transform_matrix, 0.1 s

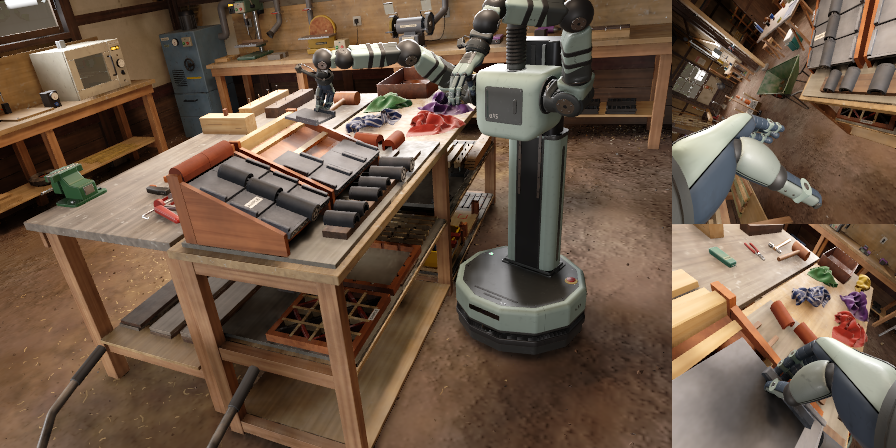R 536 -502 1056, 35 -17 -92, -87 -42 -26, 6, tips 14 27 105, 17 46 105, 3 46 105, -10 44 102. L 519 118 1147, 0 0 -100, -100 0 0, 81, tips 13 10 103, 18 -89 104, 3 -89 105, -11 -90 102. Base. Camera 1694 982 1516, -55 -71 -44, -74 66 -14
right matrix: 0.341 -0.872 0.351 0.536 -0.893 -0.417 -0.169 -0.502 0.294 -0.256 -0.921 1.056; gripper: 0.006; thumb: 0.014 0.027 0.105; index: 0.017 0.046 0.105; middle: 0.003 0.046 0.105; ring: -0.010 0.044 0.102
left matrix: 0.000 -1.000 -0.002 0.519 -1.000 0.000 0.001 0.118 -0.001 0.002 -1.000 1.147; gripper: 0.081; thumb: 0.013 0.010 0.103; index: 0.018 -0.089 0.104; middle: 0.003 -0.089 0.105; ring: -0.011 -0.090 0.102
base: 0.000 0.000 0.000

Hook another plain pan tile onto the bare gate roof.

right matrix: 0.329 -0.875 0.356 0.561 -0.876 -0.423 -0.233 -0.469 0.354 -0.235 -0.905 1.029; gripper: 0.000; thumb: 0.017 0.067 0.082; index: 0.017 0.025 0.093; middle: 0.004 0.034 0.098; ring: -0.009 0.042 0.101
left matrix: 0.000 -1.000 -0.001 0.519 -1.000 0.000 0.003 0.118 -0.003 0.001 -1.000 1.147
